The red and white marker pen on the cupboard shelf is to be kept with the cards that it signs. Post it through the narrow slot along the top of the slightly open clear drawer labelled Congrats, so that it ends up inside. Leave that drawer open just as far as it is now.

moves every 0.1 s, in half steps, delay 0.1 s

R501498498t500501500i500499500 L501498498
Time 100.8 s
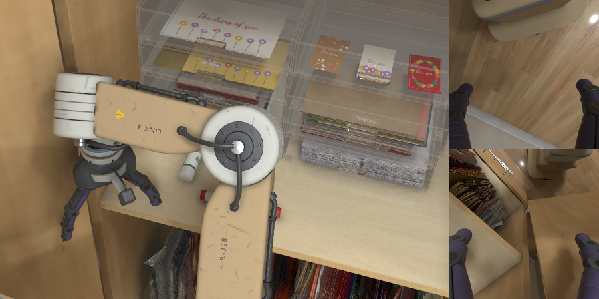C547 R468721420500600500413500451126t500426646i500574647e516652394 L382887282496600508528509405126t500574646i500426647e395771244

R505496491497506505500t500512500i500488500
R510492483494514515500e546504497
R514490476491520520500t500510499i500490499e566506490
R517492475489522524500t500507499i500490499e574518496 L501498498
R516494477486524524500t500506500i500489500
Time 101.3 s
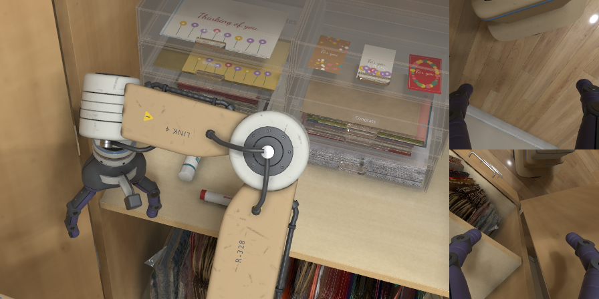C547 R470720416486599495408485464102t500440646i500559647e528654393 L382887281496600508528509405126t500574646i500426647e395771244

R514496480483524525500t500505500i500488500
R512498484483526525500t500506500i500488500
R510500487484524523500t500507500i500488500
R510500487483526522500t500508500i500488500
R509502489482526520500t500508500i500488500
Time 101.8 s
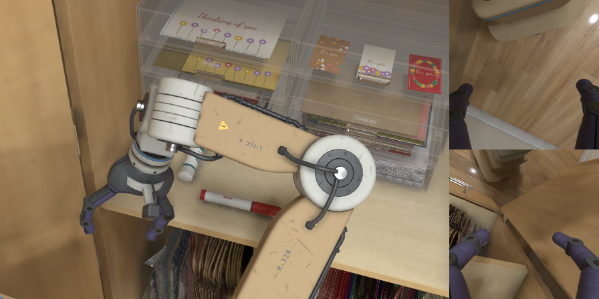C547 R472720413464593488408463487077t500449646i500542647e543664395 L382887282496600508528509405126t500574646i500426647e395771244

R508502493482524520500t500508500i500495500
R506504497482526520500t500508500i500495500
R507504500482526520500t500509500i500496500
R509504501481526517500t500501500i500498500
R512502503482528515500t500508499i500486497
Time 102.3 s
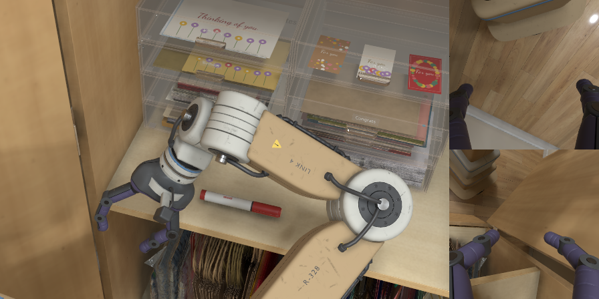C547 R475721412443580484418446519054t500462646i500532647e559682394 L382887282496600508528509405126t500574646i500426647e395771244

R513502505482528515500t500505500i500499500
R515502506482528515500
R517502507481530512500t500502500
R519500511482530511500
R523500513482530508500t500501500
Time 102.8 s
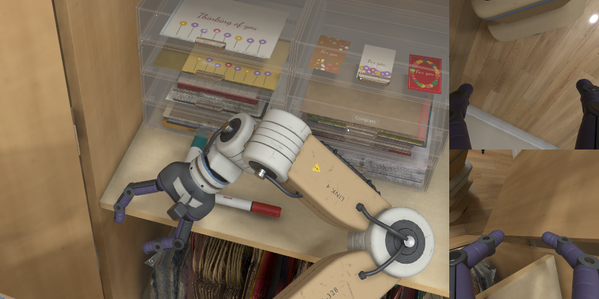C547 R479722415429569489436442550046t500468646i500531647e567696390 L382887282496600508528509405126t500574646i500426647e395771244

R525500512482532508500
R530498513483532506500
R534498513483532506500
R533496515482532503500
R536494514483532502500e512516484 Le502500501
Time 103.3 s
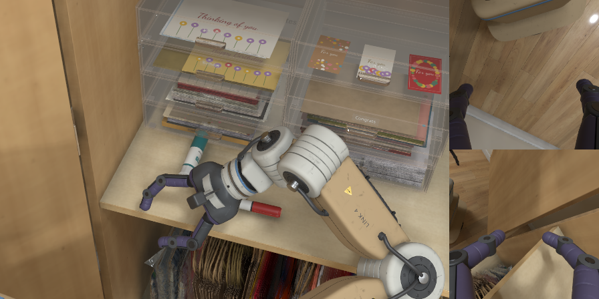C547 R487722419423563499456448573046t500468646i500531647e571705386 L382887282496600508528509405126t500574646i500426647e395771244

R539492513481532501500e511512481
R535494511482530499500e510504483
R531492511485526498500e509490484 Le500496504
R529492510486522496500e510486483
R529490510486522496500e505482487
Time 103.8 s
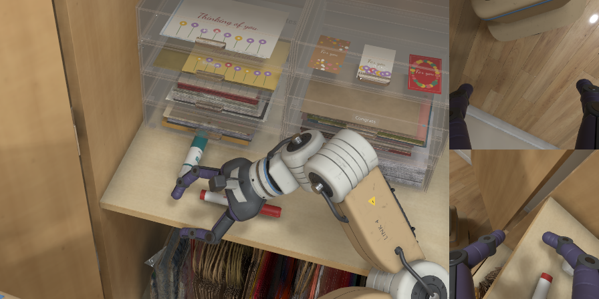C547 R498721424424564511481463591046t500468646i500531647e574706380 L382887282496600508528509405126t500574646i500426647e395770245

R527488509486520496500e505478487
R527488509484520495500e505470484
R529488510483522493500e505458480
R529486510483522493500e503450479
R531486514482524492500e498446483
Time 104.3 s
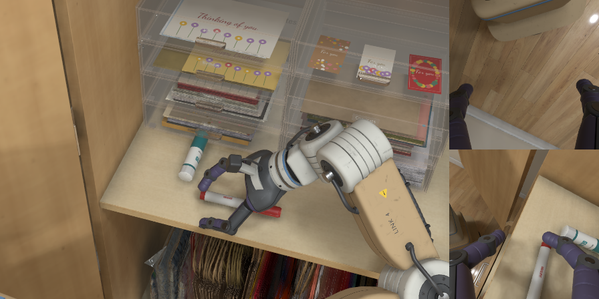C547 R507718427430570515499478597046t500468646i500531647e576697375 L382887282496600508528509405126t500574646i500426647e395771244

R534486517478526490500e493436484
R533486519477526487500e486418480
R532484521477526487500e478412483
R527486518482522487500e474424489
R522488515485518489500e473440494
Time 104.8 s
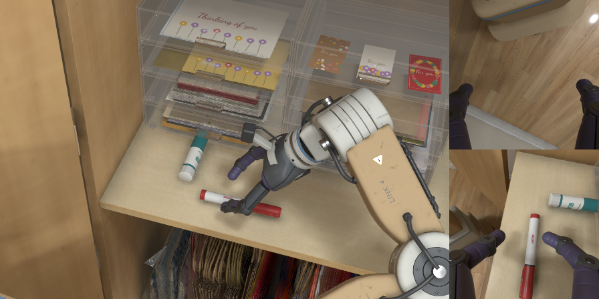C547 R515715431440579515519495598046t500468646i500531647e573681371 L382887282496600508528509405126t500574646i500426647e395771244

R513492510492512493500e480464498
hold
hold
R499498497500500500500
hold
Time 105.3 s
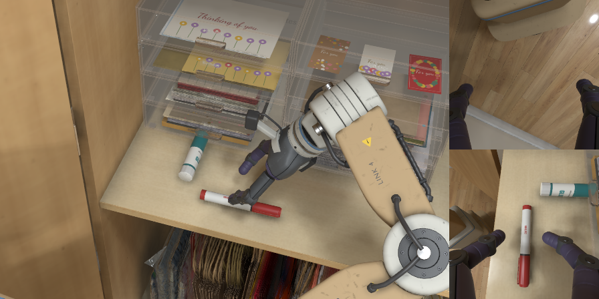C547 R518714433444582515525500597046t500468646i500531647e569672371 L382887282496600508528509405126t500574646i500426647e395771244

hold
R497496498
R494500499t500504500i500495500
R480516502500502500500
R464534507t500505500i500495500e507524516
R459542511t500504500i500495500
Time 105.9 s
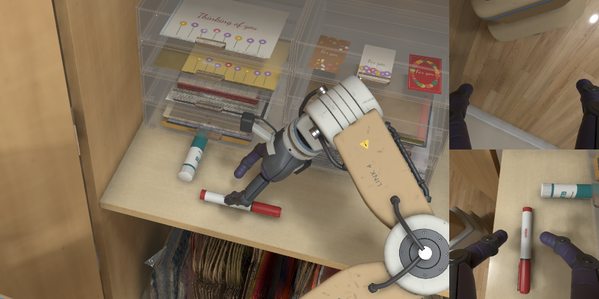C547 R514718434445582515526500597038t500472646i500526647e569675373 L382887282496600508528509405126t500574646i500426647e395771244

R463542511t500501500i500498500
R471534511t500504499i500492498
R478524506500502500500t500502500i500499500
R487510502t500505499i500493498
Rt500499501i500501501
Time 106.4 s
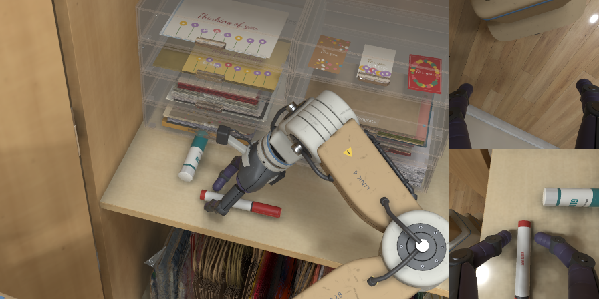C547 R508727437445582515527500596028t500477645i500521646e570680377 L382887282496600508528509405126t500574646i500426647e395771244

R498498496t500499501i500502501
Rt500503501i500498501
R499498497
Rt500505500i500495500
Rt500506500i500495500
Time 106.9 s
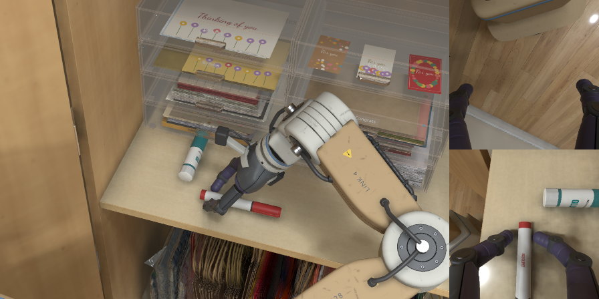C547 R508727437445582515527500596022t500479646i500518646e570680377 L382887282496600508528509405126t500574646i500426647e395771244

Rt500506500i500495500
Rt500506500i500495500
Rt500504499i500498500
Rt500506497i500492497
Rt500512494i500483492
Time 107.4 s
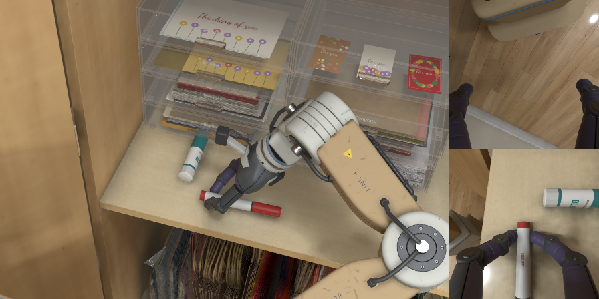C547 R508727437445582515527500596013t500485646i500514647e570680377 L382887282496600508528509405126t500574646i500426647e395771244

Rt500515493i500477489
hold
hold
R500476493503500499500
R502454489505498499500t500512495i500481491
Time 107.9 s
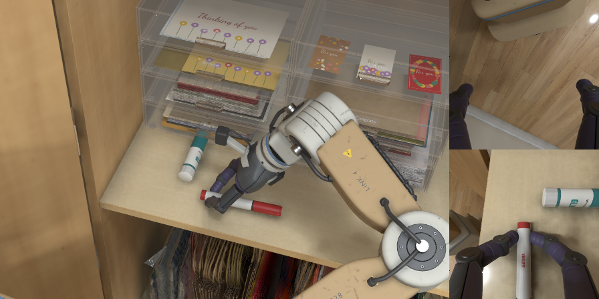C547 R508726437445582516527500596011t500486645i500513646e570679377 L382887282496600508528509405126t500574646i500426647e395771244

R506442490510500499500t500507497i500488495
R513434489516500500500t500506498i500490496
R522420490523502500500
R530408487530502501500
R533402487532502500500e508476438
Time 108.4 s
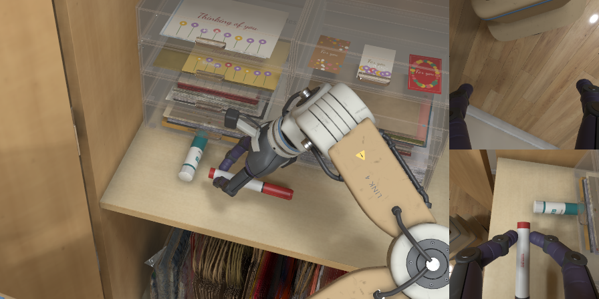C547 R512709435446579528527485595012t500485646i500513646e570675370 L382887282496600508528509405126t500574646i500426647e395771244

R534404490533502498500t500508497i500489496e504472433
R535410495535502499500t500507497i500490496e505482440
R537418500535502499500
R538430506535504499500t500507498
R539438509535504499500
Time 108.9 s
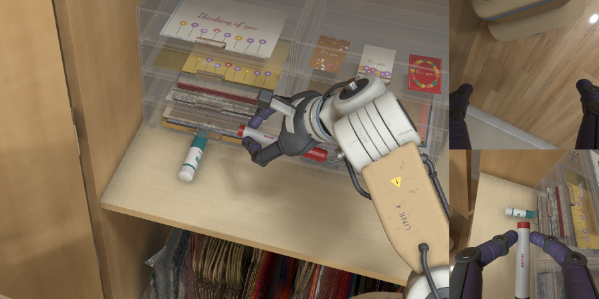C547 R523684435447565555529453583012t500485646i500513646e572671353 L382887282496600508528509405126t500574646i500426647e395771244

R541444512537502500500
R541452517537502500500
R540460519535504499500
R541466521535504499500
R539472525535504499500
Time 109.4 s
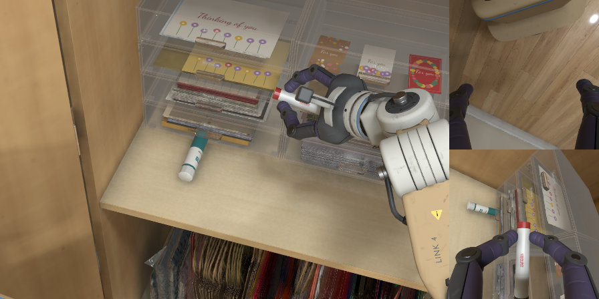C547 R536671440449543575531428562012t500485646i500513646e577680349 L382887281496600508528509405126t500574646i500426647e395770244

R536480525533504498500
R529486521526502499500
R520492514516502500500
R508494507507502500500
R499496502503502499500
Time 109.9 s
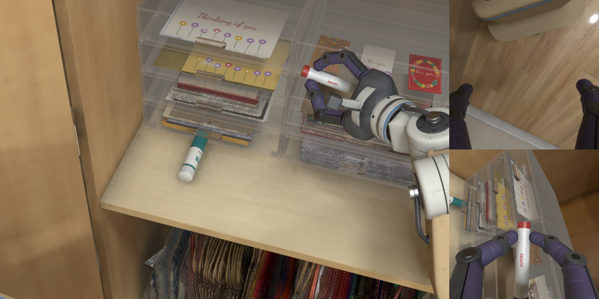C547 R544668445451527583531417546012t500485646i500513646e580689350 L383887281496600508528509405126t500574646i500426647e395771244

hold
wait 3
R497496498
hold
R495496497
hold
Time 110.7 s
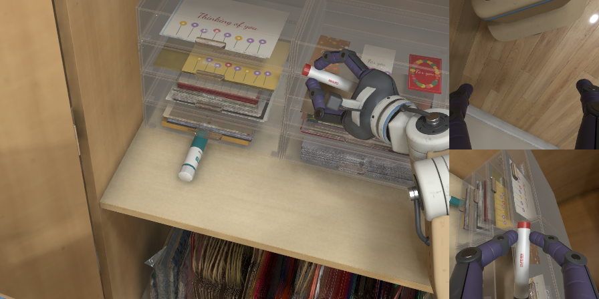C547 R544668445451527583532417546012t500485646i500513646e580689349 L382887281496600508528509405126t500574646i500426647e395771244

hold
hold
R500508512498500511500
R501520522497500521500
R503524523494498522500
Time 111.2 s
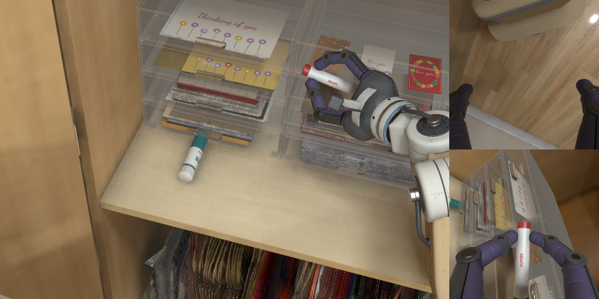C547 R544670447449524583538420546012t500485646i500513646e581693352 L382887281496600508528509405126t500574646i500426647e395771244

R506522517493496519500t500505498i500493497
R508518509494494518500t500502499i500497499
R510512503495494513500t500499500i500501500
R504506500496496507500t500497500i500503500
Rt500495500i500505500
